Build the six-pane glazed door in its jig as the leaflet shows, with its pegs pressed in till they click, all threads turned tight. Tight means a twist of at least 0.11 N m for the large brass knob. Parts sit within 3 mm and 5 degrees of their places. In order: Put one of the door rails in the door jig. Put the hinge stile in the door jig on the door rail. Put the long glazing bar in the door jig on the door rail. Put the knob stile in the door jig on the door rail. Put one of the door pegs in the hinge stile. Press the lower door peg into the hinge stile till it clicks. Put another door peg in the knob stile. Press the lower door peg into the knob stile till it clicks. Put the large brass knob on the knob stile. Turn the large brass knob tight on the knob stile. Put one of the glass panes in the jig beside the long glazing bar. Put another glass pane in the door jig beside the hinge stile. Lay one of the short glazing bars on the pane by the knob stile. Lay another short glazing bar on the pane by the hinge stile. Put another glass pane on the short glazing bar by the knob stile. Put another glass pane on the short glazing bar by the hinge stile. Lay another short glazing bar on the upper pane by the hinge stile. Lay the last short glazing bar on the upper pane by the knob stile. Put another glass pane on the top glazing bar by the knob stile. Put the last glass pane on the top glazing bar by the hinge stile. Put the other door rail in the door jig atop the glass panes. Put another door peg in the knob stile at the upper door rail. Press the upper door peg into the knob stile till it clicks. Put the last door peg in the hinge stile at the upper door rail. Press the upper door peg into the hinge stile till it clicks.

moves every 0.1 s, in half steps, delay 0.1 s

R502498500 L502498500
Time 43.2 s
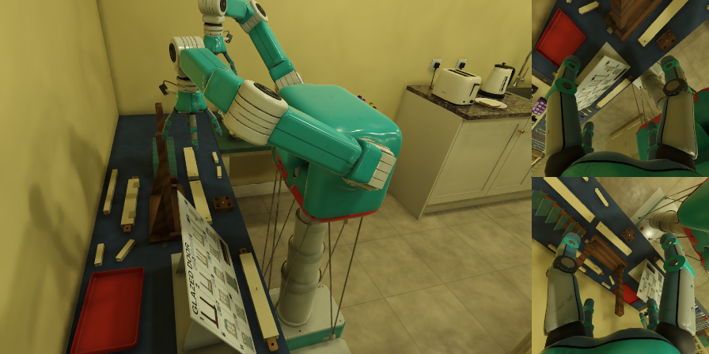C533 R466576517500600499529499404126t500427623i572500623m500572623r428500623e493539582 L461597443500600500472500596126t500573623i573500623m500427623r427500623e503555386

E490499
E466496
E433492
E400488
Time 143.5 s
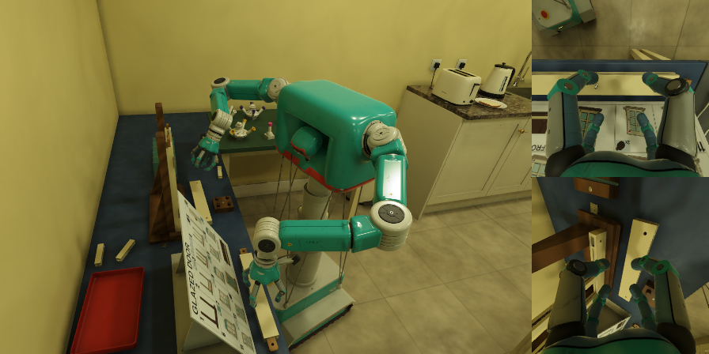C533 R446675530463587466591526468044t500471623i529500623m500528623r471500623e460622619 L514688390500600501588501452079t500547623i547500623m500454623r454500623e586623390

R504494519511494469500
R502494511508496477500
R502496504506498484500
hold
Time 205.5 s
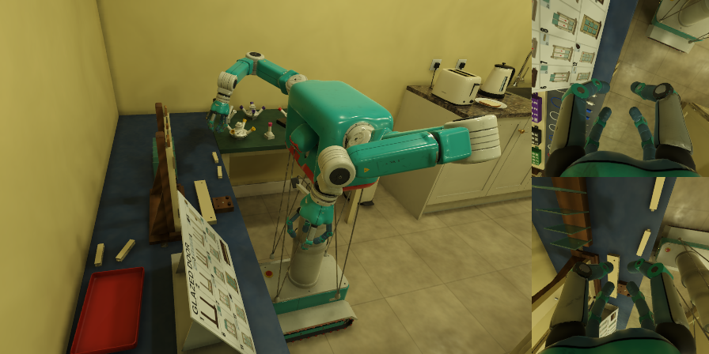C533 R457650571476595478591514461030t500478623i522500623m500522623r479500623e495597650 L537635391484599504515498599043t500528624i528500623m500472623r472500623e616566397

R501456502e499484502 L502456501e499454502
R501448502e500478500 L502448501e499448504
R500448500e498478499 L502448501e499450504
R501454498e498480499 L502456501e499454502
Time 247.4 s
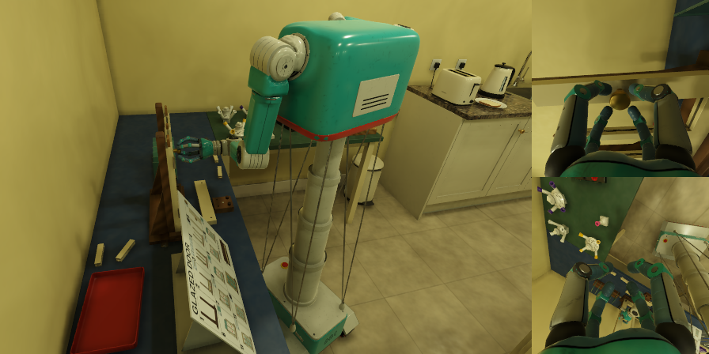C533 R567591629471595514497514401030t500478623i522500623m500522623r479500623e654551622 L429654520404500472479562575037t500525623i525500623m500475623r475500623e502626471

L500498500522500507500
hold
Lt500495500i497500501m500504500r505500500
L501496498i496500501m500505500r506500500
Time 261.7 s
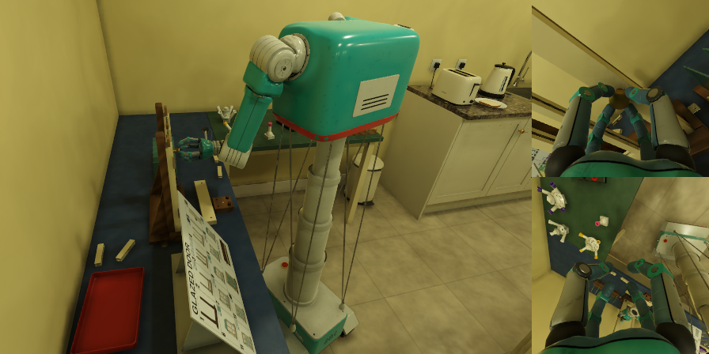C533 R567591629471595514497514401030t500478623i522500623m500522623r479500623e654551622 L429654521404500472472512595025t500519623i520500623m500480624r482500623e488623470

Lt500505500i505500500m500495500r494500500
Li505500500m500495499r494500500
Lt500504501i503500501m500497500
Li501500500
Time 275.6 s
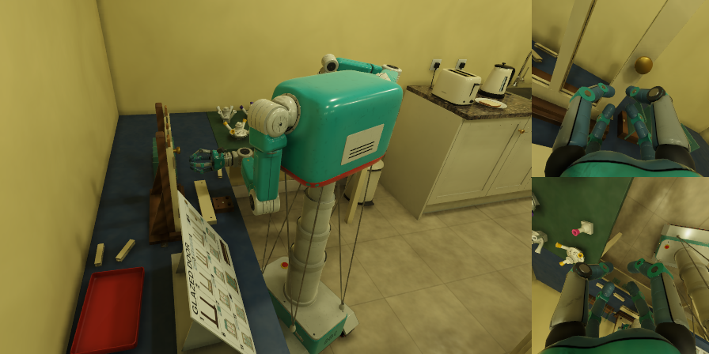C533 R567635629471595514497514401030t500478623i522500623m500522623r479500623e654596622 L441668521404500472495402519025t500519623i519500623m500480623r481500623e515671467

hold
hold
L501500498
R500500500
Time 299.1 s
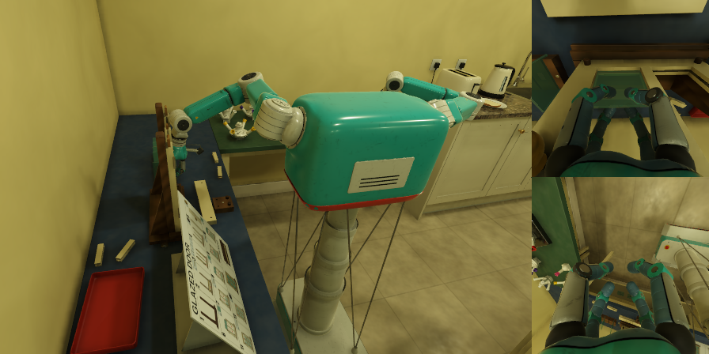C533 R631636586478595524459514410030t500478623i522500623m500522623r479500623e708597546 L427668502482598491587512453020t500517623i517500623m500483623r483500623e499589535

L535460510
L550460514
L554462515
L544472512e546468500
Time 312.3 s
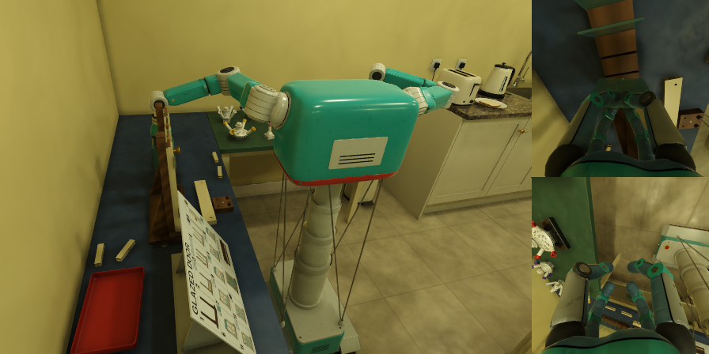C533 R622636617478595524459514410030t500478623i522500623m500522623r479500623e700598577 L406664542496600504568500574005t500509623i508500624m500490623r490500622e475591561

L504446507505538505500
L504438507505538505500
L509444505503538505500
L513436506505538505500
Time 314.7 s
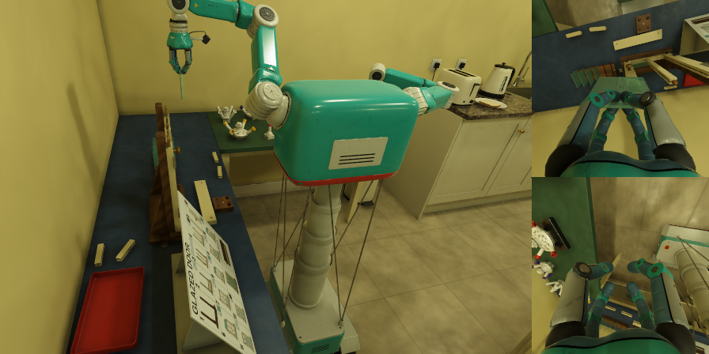C533 R622636617478595524459514410030t500478623i522500623m500522623r479500623e700598577 L435579530501600501577500436005t500509623i508500623m500490623r490500623e502539551

L500496500
hold
B499500501
B491500510
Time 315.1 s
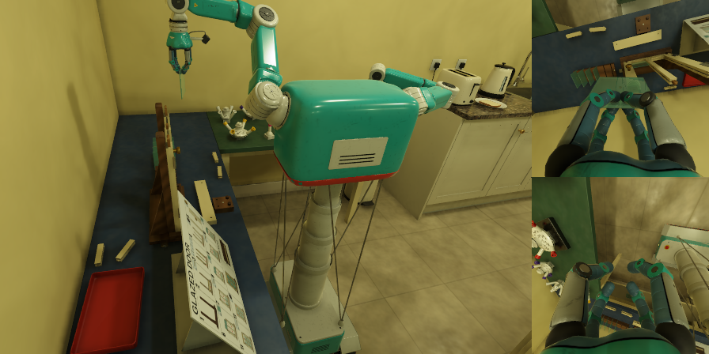C533 R622636617478595524459514410030t500478623i522500623m500522623r479500623e700598577 L435579530501600501577500436005t500509623i508500623m500490623r490500623e502539551

B476499527
R500494492 L504496487 B462499544
L504494480 B455500551
B454501556
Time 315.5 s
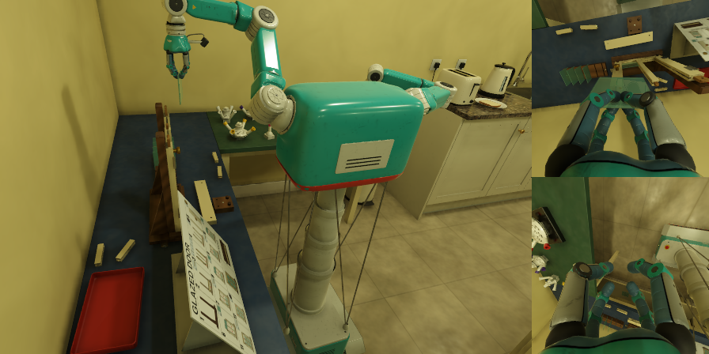C533 R618636611477595522465513407030t500478623i522500623m500522623r479500623e698597576 L437580513501600501581500441005t500509623i508500623m500490623r490500623e503539538

R499500504 L499498504 B462502554
B476503542
hold
L500498509
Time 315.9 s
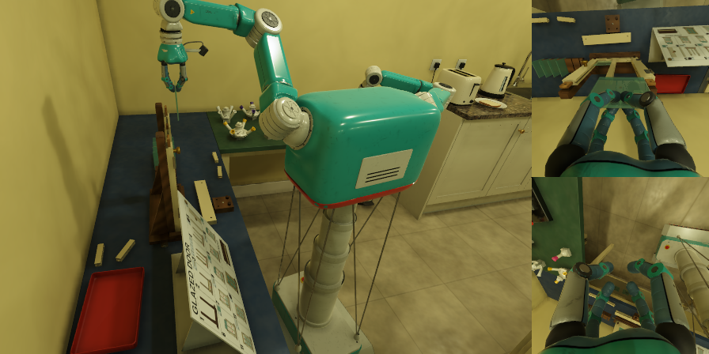C533 R610636599475595520476514404030t500478623i522500623m500522623r479500623e693598575 L441579481501600502587500451005t500509623i508500623m500490623r490500623e504539514

R503500504
hold
hold
L502496496
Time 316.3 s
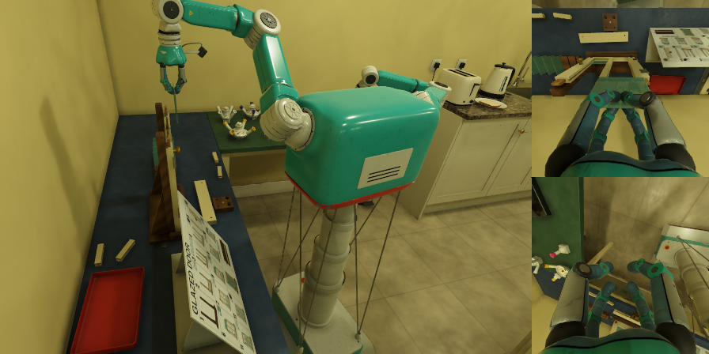C533 R608636600474595519478513403030t500478623i522500623m500522623r479500623e692597576 L441580478501600501588500453005t500509623i508500623m500490623r490500623e503539512

hold
hold
hold
hold
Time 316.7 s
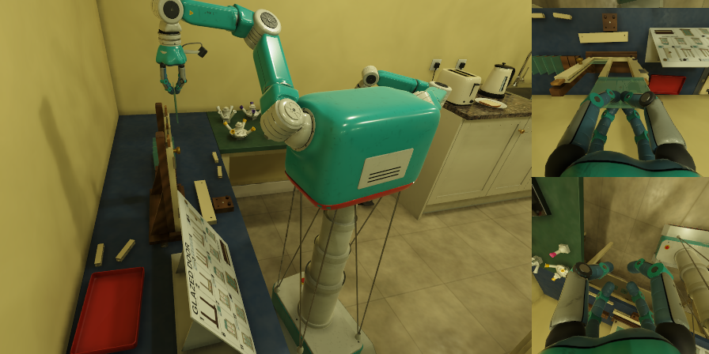C533 R608636600474595519478513403030t500478623i522500623m500522623r479500623e692598576 L441580478501600501588500453005t500509623i508500623m500490623r490500623e503539512

L498490504499500497500t500496498i491499495m499510495r507499496 B500500500
L493486510498498495500
L482502500
L474522489502500501500
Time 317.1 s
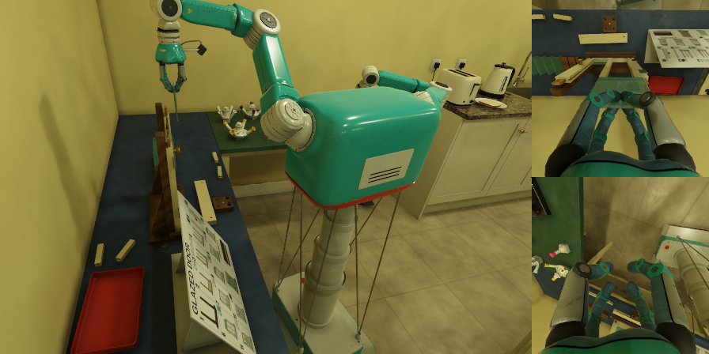C533 R608636600474595519478514403030t500478623i522500623m500522623r479500623e692598576 L441578479503600500588498453005t500509623i508500623m500490623r490500623e502539512

L474528485503502504500
L482524487
L493514492501500503500
hold
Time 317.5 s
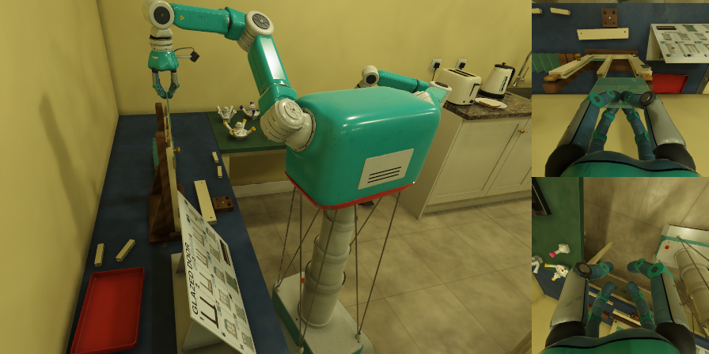C533 R608636600474595519478514403030t500478623i522500623m500522623r479500623e692598576 L435584477502600501588499453005t500509623i508500623m500490623r490500622e497541511

L501496498
hold
hold
hold
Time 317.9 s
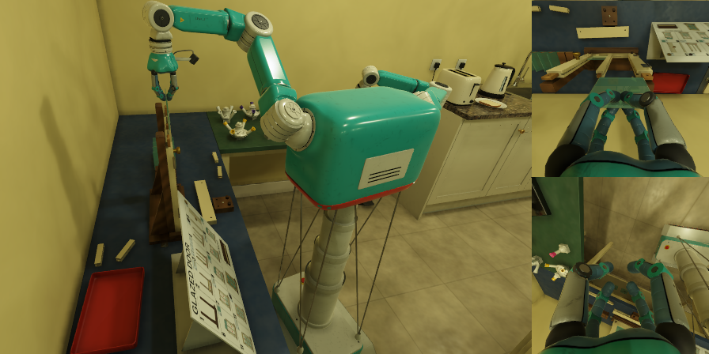C533 R608636600474595519478514403030t500478623i522500623m500522623r479500623e692598576 L435584477501600501588500453005t500509623i508500623m500490623r490500622e497541511

L495508497502500501500
L493518496504500502500
L493528496504498502500
L496530496504498502500
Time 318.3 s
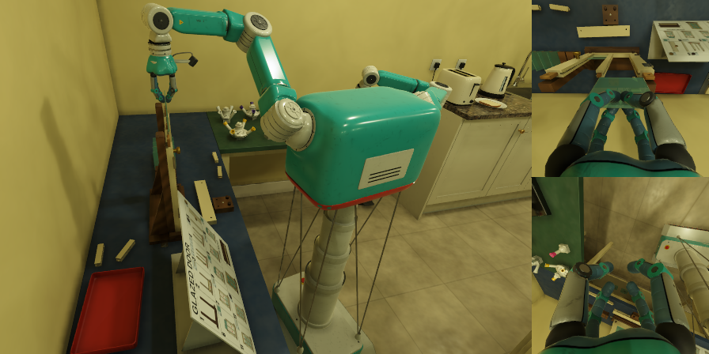C533 R608636600474595519478514403030t500478623i522500623m500522623r479500623e692598576 L434587476500600503588501453005t500509623i508500623m500490623r490500622e496543512

L497528496
L499522497
L500512500
hold
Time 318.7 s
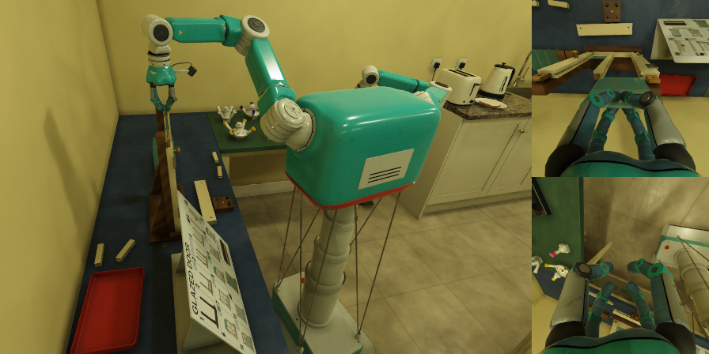C533 R608636600474595519478514403030t500478623i522500623m500522623r479500623e692598576 L433593476499600504589502454005t500509623i508500623m500490623r490500622e495544513

hold
hold
hold
L503500499
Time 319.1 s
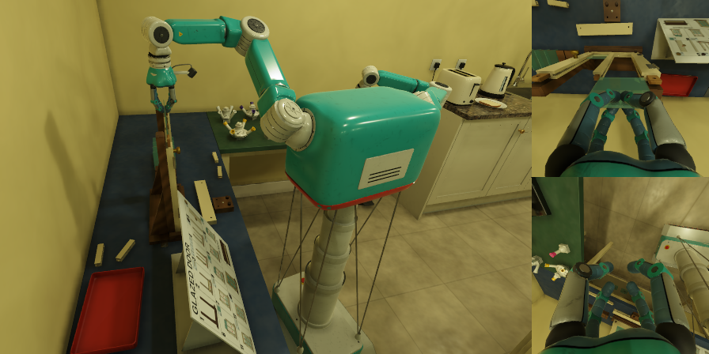C533 R608636600474595519478514403030t500478623i522500623m500522623r479500623e692598576 L433594476499600504589502454005t500509623i508500623m500490623r490500622e495545513

L505504498
L504508497
L501508498
hold
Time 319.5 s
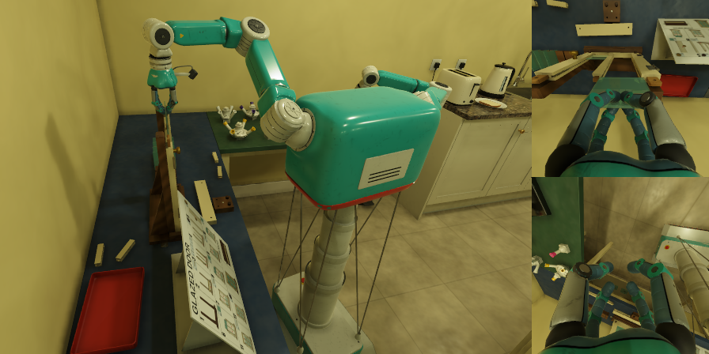C533 R608636600474595519478514403030t500478623i522500623m500522623r479500623e692598576 L434595476499600504589502454005t500509623i508500623m500490623r490500622e495546513

hold
hold
L501512498e502500501
L501532498500502500500
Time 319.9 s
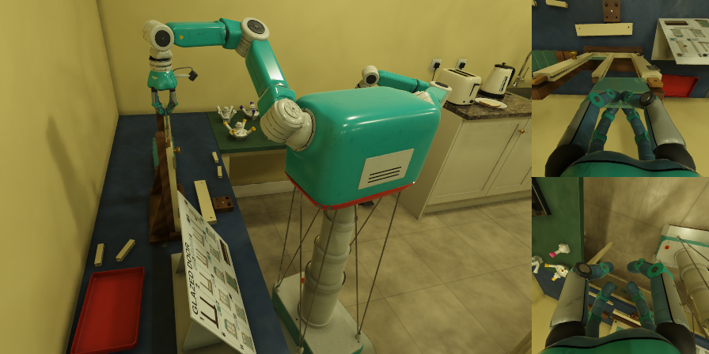C533 R608636600474595519478514403030t500478623i522500623m500522623r479500623e692598576 L434596476499600504589502454005t500509623i508500623m500490623r490500622e495546514

L501552498
L501564498
L501572498499500502500
L501574498499500506500
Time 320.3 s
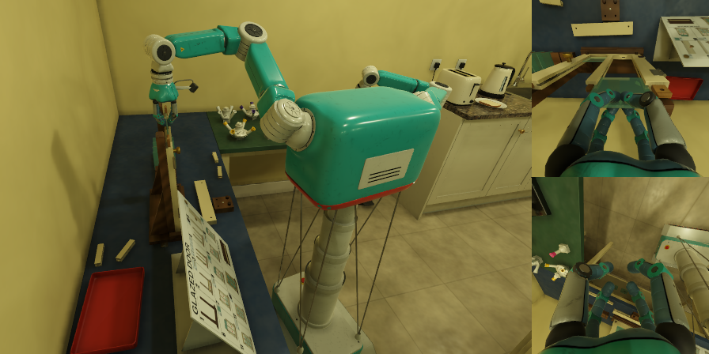C533 R608636600474595519478514403030t500478623i522500623m500522623r479500623e692598576 L434609476499600504588502453005t500509623i508500623m500490623r490500622e493552516

L501574498498500508500
L503574499498500508500
L503574499497500510500e503538517
L501574498496500512500e506540519
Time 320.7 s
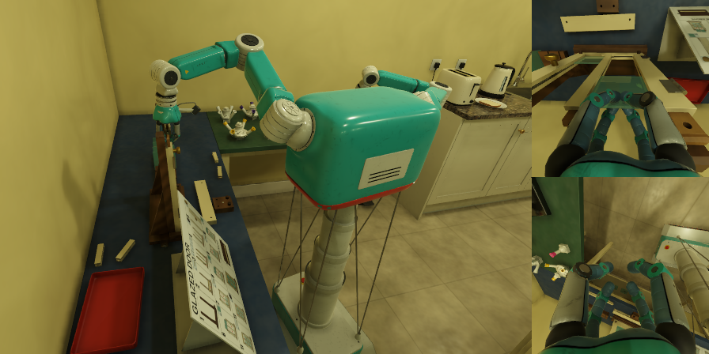C533 R608636600474595519478514403030t500478623i522500623m500522623r479500623e692598576 L434623476495600503588506453005t500509623i508500623m500490623r490500622e493559519

L501572498495500513500e502544514
L501574498496500512500
L503574499496500512500
L503576499496500512500
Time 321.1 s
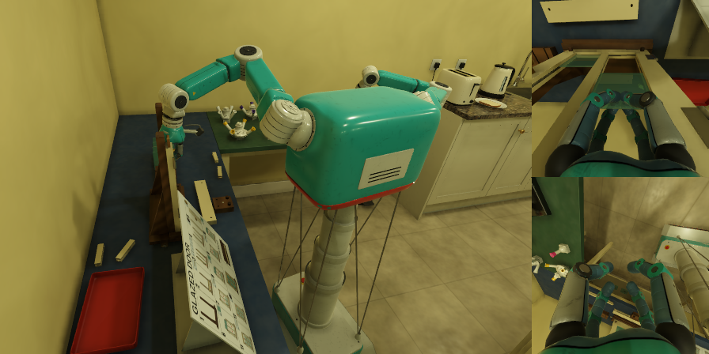C533 R608636600474595519478514403030t500478623i522500623m500522623r479500623e692597576 L434640476486599499587512453005t500509623i508500623m500490624r490500622e493568523

L501574498498500508500i491499495m499511494r507499497
L501572498499500506500
L501570498
L501564498
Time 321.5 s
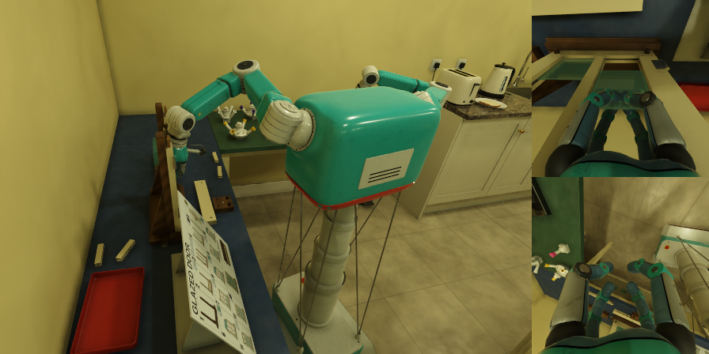C533 R608636600474595519478514403030t500478623i522500623m500522623r479500623e692597576 L434659476480598497587517453005t500509623i509500623m500490624r489500623e493583525

L503550499
L503534499e504538502
L501522498e504538500
L501516498e506532501
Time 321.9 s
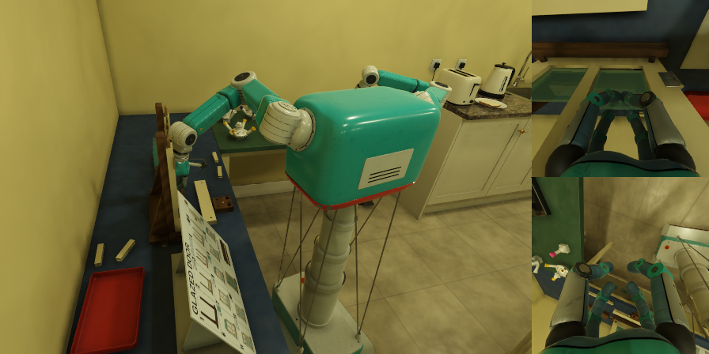C533 R608636600474595519478514403030t500478623i522500623m500522623r479500623e692597576 L434669476479598497587517453005t500509623i509500623m500490624r489500623e493592526

L501508498e503520499
L501502498e502506501
hold
hold
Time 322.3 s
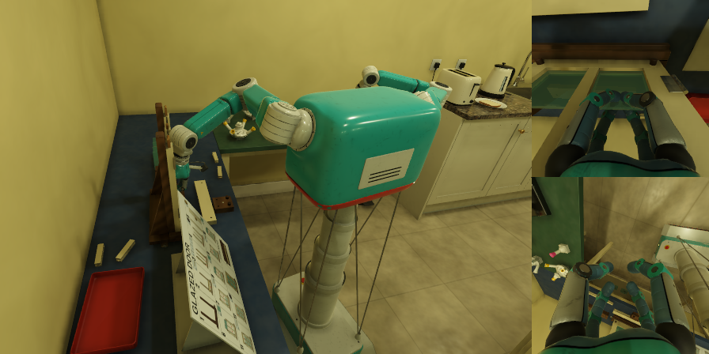C533 R608636600474595519478513403030t500478623i522500623m500522623r479500623e692598576 L434671476479598497586517453005t500509623i509500623m500490624r489500623e494594526

Lt500497499i493499497m499508496r506499497
Lt500499500i498500499m500503499r502500499
Lt500501500i501500500m500499500r499500500
Lt500502500i502500500m500498500r498500500
Lt500504500i504500500m500497500r496500500
Lt500505500i505500500m500496500r495500500
Lt500507500i508500500m500494499r494500500
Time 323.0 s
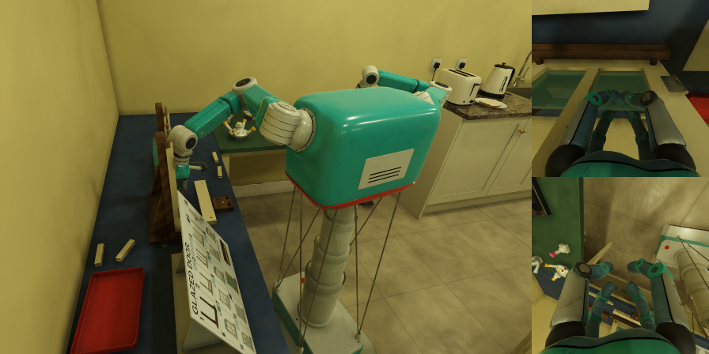C533 R608636600474595519478514403030t500478623i522500623m500522623r479500623e692598576 L434671476479598497587517453011t500511623i511500623m500487624r487500623e493594526

Lt500504500i505500500m500496499r497500500
Lr499500500
hold
hold
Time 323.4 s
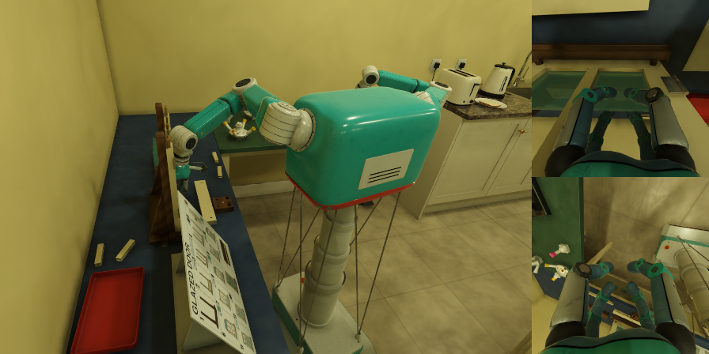C533 R608636600474595519478514403030t500478623i522500623m500522623r479500623e692598576 L434671476479598497587517453019t500516623i516500623m500483623r483500623e493594526

Le485470495
Re500496500 L499496497e470436489
Lm500501500e462420483
Le461428476
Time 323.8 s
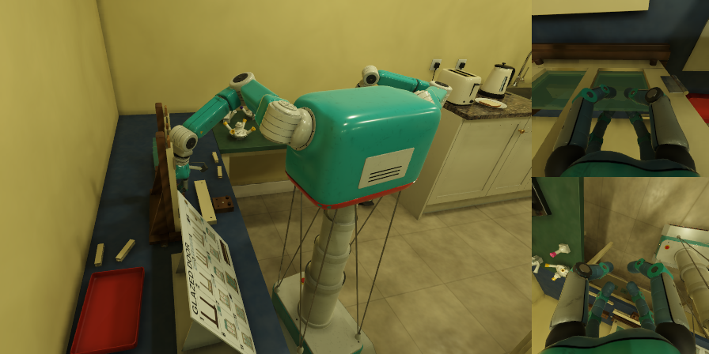C533 R608636600474595519478514403030t500478623i522500623m500522623r479500623e692597576 L434671476479598497587517453020t500516623i517500623m500483623r483500623e490588525

L498496499e461428471
Le461434467
L500492500e473450473
L505480498e501476494
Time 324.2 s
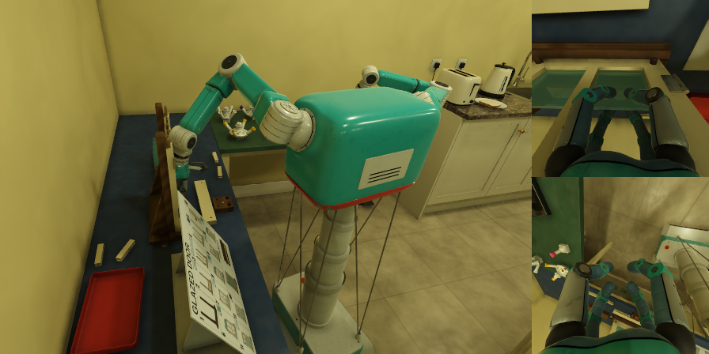C533 R608636600474595519478514403030t500478623i522500623m500522623r479500623e692597576 L434671476480598497587517453019t500516623i517500623m500484623r483500623e481570517

L513466502e529492514
L522460505e545500525
L534460508e557502529
L550460512e573506533
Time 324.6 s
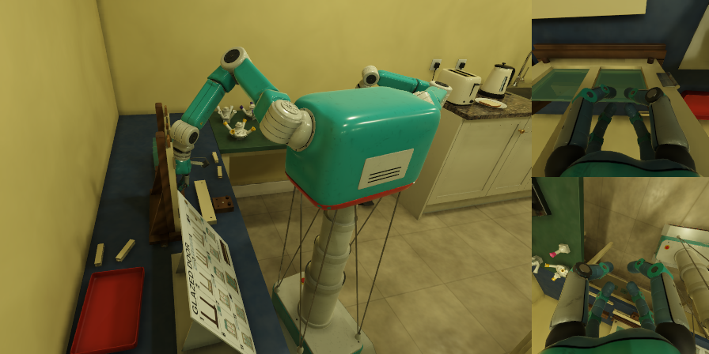C533 R608636600474595519478514403030t500478623i522500623m500522623r479500623e692597576 L437664476479598497586517453019t500516623i517500623m500484623r483500623e490569522

L555464515e580508532
L546472515e561496517
L531480509e534478504
L514490503e513480500
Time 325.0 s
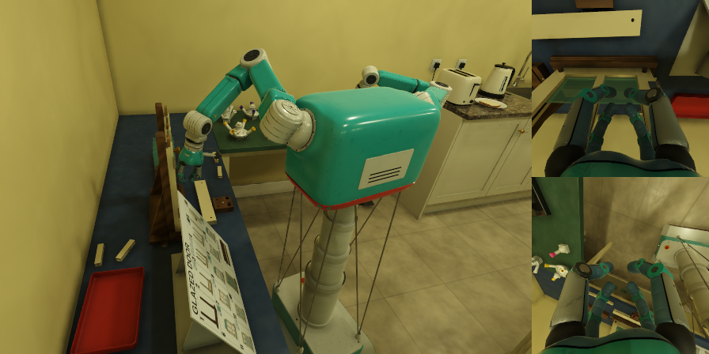C533 R608636600474595519478513403030t500478623i522500623m500522623r479500623e692597576 L447658479479598497586517453019t500516623i517500623m500484623r483500623e501569526

L505496498500500500500e501492498
L501498498
hold
hold
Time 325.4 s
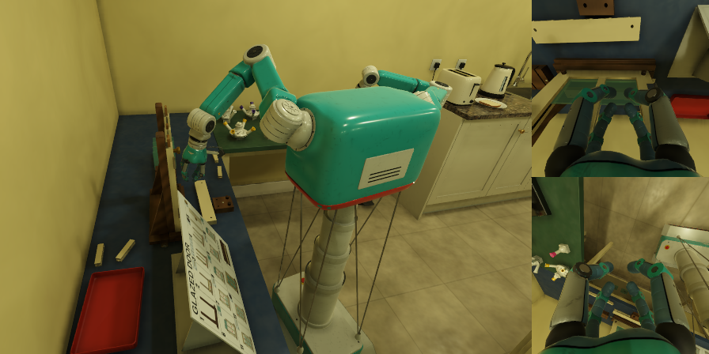C533 R608636600474595519478514403030t500478623i522500623m500522623r479500623e692597576 L449657480479598497586517453019t500516623i517500623m500484623r483500623e503566525

L503492504504500497500e502500501
L504482509507500495500e503492499
L507464517513502491500e496468487
L510446525518502487500
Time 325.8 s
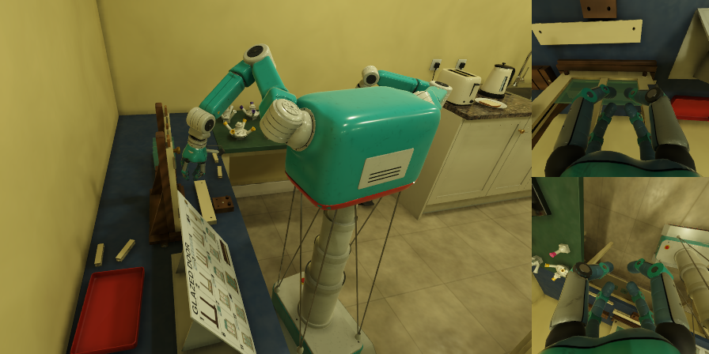C533 R608636600474595519478514403030t500478623i522500623m500522623r479500623e692597576 L449655481482598500587516453019t500516623i517500623m500484623r483500623e503563524

L511428530522502484500
L512414533522502484500e509410460
L511406530521502486500e519410458
L509402522517502488500e522424457
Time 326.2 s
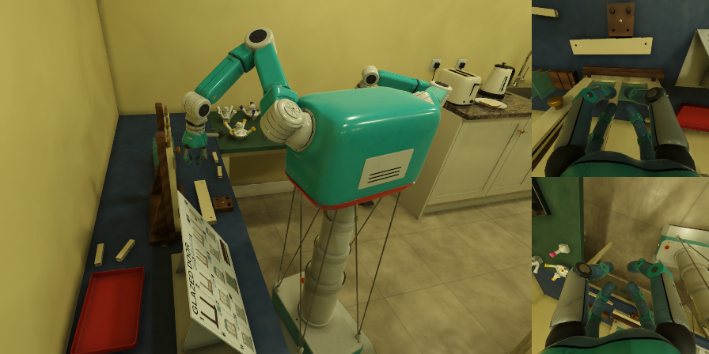C533 R608636600474595519478513403030t500478623i522500623m500522623r479500623e692597576 L452642488492599514588514454019t500516623i517500623m500484623r483500623e504550519

L505402512517502488500e520436461
L506402501516504490500e515442456
L512418481514504494500
L517438466513502496500
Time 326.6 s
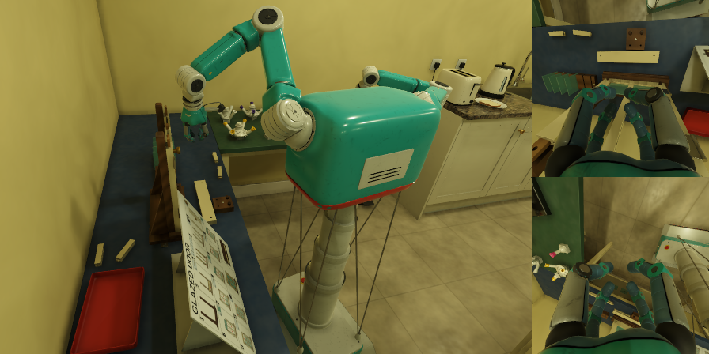C533 R608636600474595519478514403030t500478623i522500623m500522623r479500623e692597576 L454618491501596529588513453019t500516623i517500623m500484623r483500623e509532507

L520466465509502500500
L520488474
L513498488501502503500
L504500496
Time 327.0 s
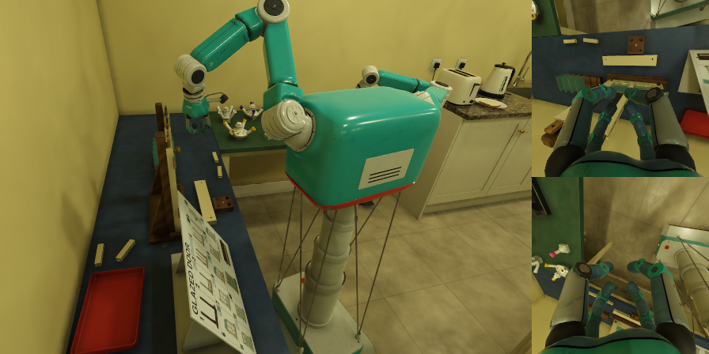C533 R608636600474595519478514403030t500478623i522500623m500522623r479500623e692597576 L457613486501594534587516453019t500516623i517500623m500484623r483500623e510528503

hold
hold
hold
B501500505
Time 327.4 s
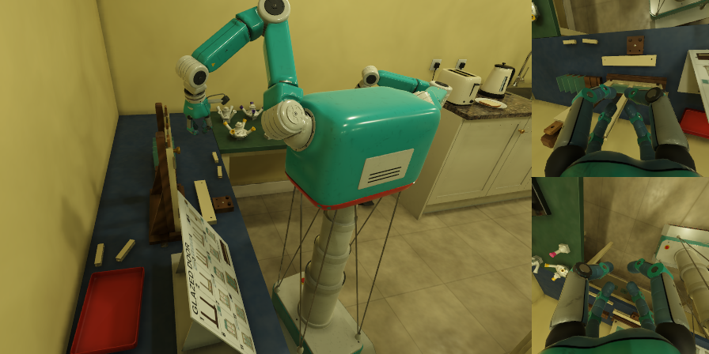C533 R608636600474595519478514403030t500478623i522500623m500522623r479500623e692597576 L458613485501594534587516453019t500516623i517500623m500484623r483500623e510528503

B503500513
B505500524
B507501534
R498498499 L499498497 B509502542
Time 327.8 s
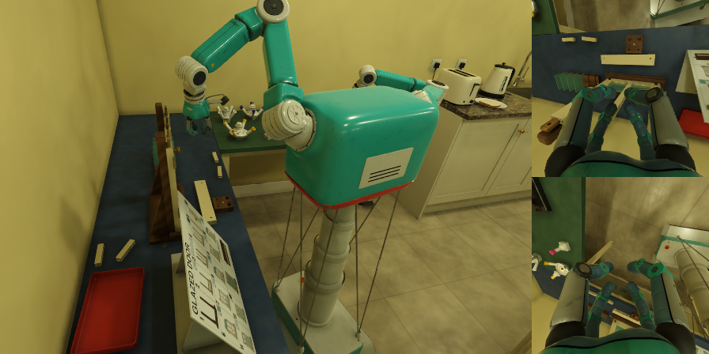C533 R602636602473595518482514403030t500478623i522500623m500522623r479500623e685597584 L457613481499594534589516457019t500516623i517500623m500484623r483500623e508528501

L498498499 B510503549
R497498501 B512504554
B514506559
B515508561
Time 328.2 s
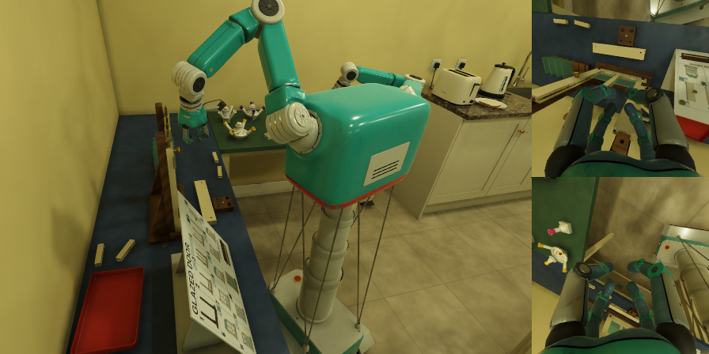C533 R578636608471595513499514401030t500478623i522500623m500522623r479500623e661597606 L457613464494594533595516472019t500516623i517500623m500484623r483500623e503528491

B516509561
L501498499 B517511563
B519513563
R497498500 B519516561
